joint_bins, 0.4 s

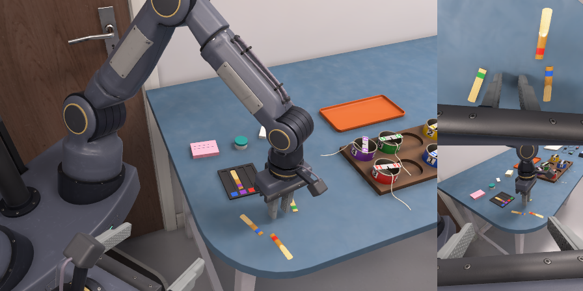R joints -8 19 -8 99 52 73 67, 444 -47 1035, -2 91 -41, 100 3 2, 110. L joints 2 33 -4 91 -21 54 157, 510 266 825, 3 -1 -100, -51 -86 0, 24. Torso joints 411. Camera 652 -242 1466, -38 65 -66, 86 51 0

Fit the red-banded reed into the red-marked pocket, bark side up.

128 128 128 128 128 128 128 255 119 131 128 124 129 132 136 55 128
